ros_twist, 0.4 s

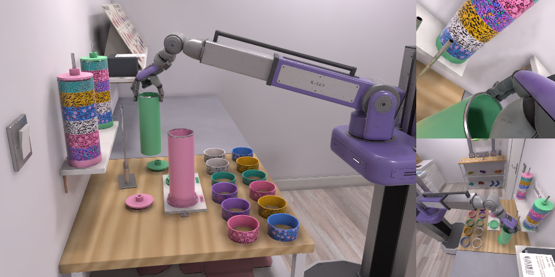R 799 -235 278, -4 -16 -99, 97 -25 0, 75, tips 15 2 123, 24 93 122, 6 90 123, -8 29 64, -17 31 56. Base. Camera 769 1141 611, -13 -93 -34, -99 14 0

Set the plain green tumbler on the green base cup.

twist: {linear: {x: -0.137, y: 0.171, z: -0.009}, angular: {x: 0.00, y: 0.00, z: -0.12}}
gripper: {position: 0.060}
thumb: {thumb_x: -0.003, thumb_y: -0.003, thumb_z: 0.000}
index: {index_x: 0.002, index_y: 0.003, index_z: 0.000}
middle: {middle_x: -0.001, middle_y: 0.003, middle_z: 0.001}
ring: {ring_x: 0.000, ring_y: 0.000, ring_z: 0.000}
little: {little_x: 0.000, little_y: 0.000, little_z: 0.000}
cmd_vel: {linear: {x: 0.000, y: 0.000}, angular: {z: 0.000}}
